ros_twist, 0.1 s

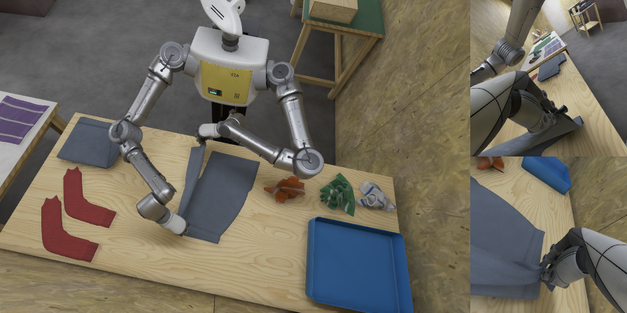R 721 -70 114, -1 -10 -99, 34 93 -10, 1, tips 17 41 135, 26 57 136, 6 58 136, -11 54 133. L 305 -65 190, 0 -21 -98, -17 96 -20, 0, tips 16 -38 135, 25 -53 136, 7 -54 136, -11 -51 132. Base. Camera 823 118 1150, -43 -1 -90, -18 98 8

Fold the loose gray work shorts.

right_twist: {linear: {x: 0.000, y: 0.000, z: 0.000}, angular: {x: 0.00, y: 0.00, z: 0.00}}
right_gripper: {position: 0.000}
right_thumb: {thumb_x: 0.000, thumb_y: 0.000, thumb_z: 0.000}
right_index: {index_x: 0.000, index_y: 0.000, index_z: 0.000}
right_middle: {middle_x: 0.000, middle_y: 0.000, middle_z: 0.000}
right_ring: {ring_x: 0.000, ring_y: 0.000, ring_z: 0.000}
left_twist: {linear: {x: 0.000, y: 0.000, z: 0.000}, angular: {x: 0.00, y: 0.00, z: 0.00}}
left_gripper: {position: 0.000}
left_thumb: {thumb_x: 0.000, thumb_y: 0.000, thumb_z: 0.000}
left_index: {index_x: 0.000, index_y: 0.000, index_z: 0.000}
left_middle: {middle_x: 0.000, middle_y: 0.000, middle_z: 0.000}
left_ring: {ring_x: 0.000, ring_y: 0.000, ring_z: 0.000}
cmd_vel: {linear: {x: 0.000, y: 0.000}, angular: {z: 0.00}}
